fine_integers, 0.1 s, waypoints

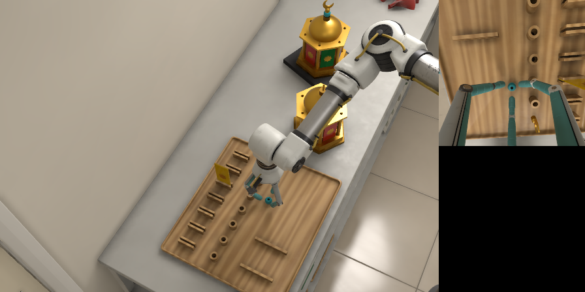R 535 -151 884, -1 0 -100, 76 -65 0, 36, tips 0 -24 200, 21 12 199, -21 12 199. Base. Camera 268 535 2274, 28 -48 -83, -91 -40 -8
53505,-15069,88435,28491,13233,-91,3583,0,-2435,19952,2104,1191,19936,-2108,1230,19930,0,0,0

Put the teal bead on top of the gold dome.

53505,-15069,87235,28364,13184,-252,3526,0,-2456,19957,2136,1226,19955,-2058,1236,19955,-34,-12,0
